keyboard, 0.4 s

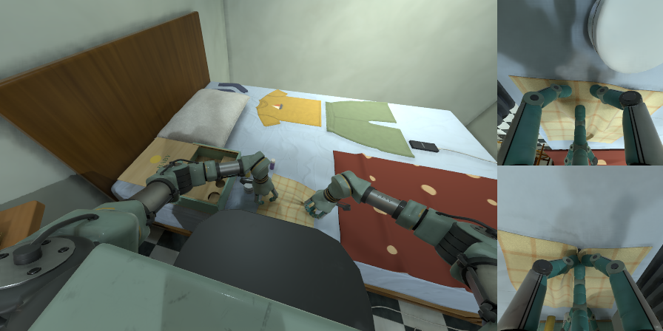R 276 697 318, -20 98 6, -72 -10 -69, 2, tips 0 -10 146, 9 5 146, -7 3 146. L 79 692 377, 20 98 -6, -21 10 97, 32, tips 0 26 147, 20 -12 146, -20 -12 146. Base. Camera 1214, 0 77 64, 100 0 0

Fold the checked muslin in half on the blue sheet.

R> x2 L> d2 r15 w1 z30 thumb 0 4 0 index 4 -2 0 middle -4 -2 0
